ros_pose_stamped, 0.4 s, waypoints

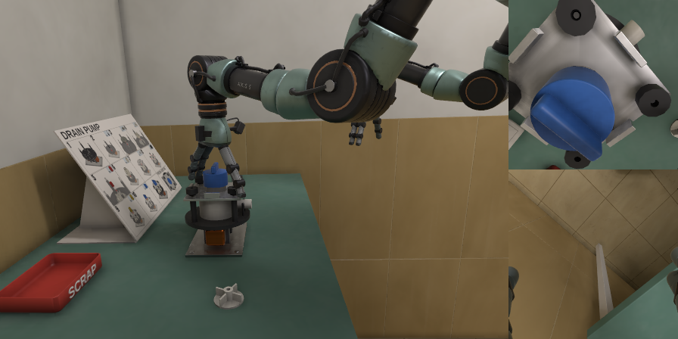R 494 -287 173, 0 0 -100, 0 100 0, 126, tips 0 -75 146, 12 74 147, -12 74 147. L 546 269 138, 1 -1 -100, -100 4 -1, 126, tips 0 83 141, 12 -91 137, -12 -89 138. Base. Camera -33 699 349, 71 -66 -24, -69 -72 -3
right_pose: {position: {x: 0.4941, y: -0.2873, z: 0.1733}, orientation: {x: 0.000, y: -1.000, z: -0.002, w: 0.001}}
right_gripper: {position: 0.1261}
right_thumb: {thumb_x: 0.0000, thumb_y: -0.0749, thumb_z: 0.1456}
right_index: {index_x: 0.0115, index_y: 0.0736, index_z: 0.1467}
right_middle: {middle_x: -0.0115, middle_y: 0.0736, middle_z: 0.1467}
left_pose: {position: {x: 0.5463, y: 0.2689, z: 0.1381}, orientation: {x: -0.693, y: 0.721, z: -0.006, w: 0.001}}
left_gripper: {position: 0.1261}
left_thumb: {thumb_x: 0.0000, thumb_y: 0.0826, thumb_z: 0.1414}
left_index: {index_x: 0.0115, index_y: -0.0913, index_z: 0.1369}
left_middle: {middle_x: -0.0115, middle_y: -0.0888, middle_z: 0.1382}
base: {forward: 0.0000, left: 0.0000, turn_left: 0.000}

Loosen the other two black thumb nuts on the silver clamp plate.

right_pose: {position: {x: 0.4938, y: -0.2839, z: 0.1748}, orientation: {x: 0.000, y: -1.000, z: 0.000, w: 0.001}}
left_pose: {position: {x: 0.5595, y: 0.2911, z: 0.1376}, orientation: {x: -0.702, y: 0.712, z: -0.001, w: 0.000}}
left_thumb: {thumb_x: 0.0000, thumb_y: 0.0833, thumb_z: 0.1412}
left_index: {index_x: 0.0115, index_y: -0.0792, index_z: 0.1432}
left_middle: {middle_x: -0.0115, middle_y: -0.0823, middle_z: 0.1417}
base: {forward: -0.0003, left: 0.0005, turn_left: 0.003}
